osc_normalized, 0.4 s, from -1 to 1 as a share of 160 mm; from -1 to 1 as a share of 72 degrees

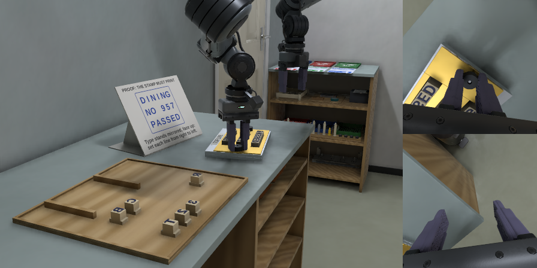R 249 -309 113, 0 0 -100, -59 -81 0, 74. L 275 157 36, 0 0 -100, 78 62 0, 23. Base. Camera -101 1183 382, 41 -87 -28, -91 -42 -1

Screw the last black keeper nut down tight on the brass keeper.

[0.000, 0.000, 0.000, 0.000, 0.000, 0.000, -0.57, 0.001, 0.000, 0.000, 0.000, 0.000, -0.400, 0.69, 0.000, 0.000, 0.000]
